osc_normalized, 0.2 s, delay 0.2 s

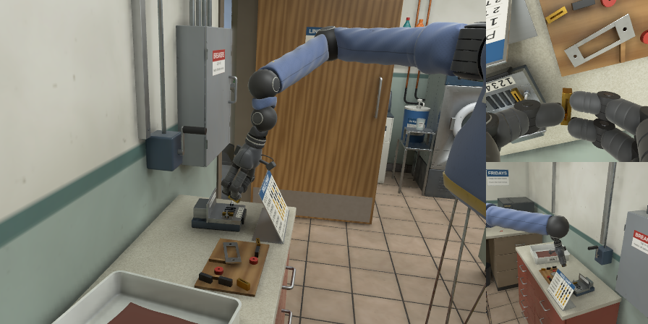R 672 -409 173, 29 -7 -95, 48 87 9, 4, tips 0 -14 159, 15 12 160, -15 12 160. Camera 676 745 650, -2 -95 -30, -100 1 3

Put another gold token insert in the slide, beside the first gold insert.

[0.017, -0.262, -0.100, 0.044, 0.139, 0.208, 1.00, 0.000, 0.000, 0.000, 0.000, 0.000, 0.000, 0.000, 0.000, 0.000]
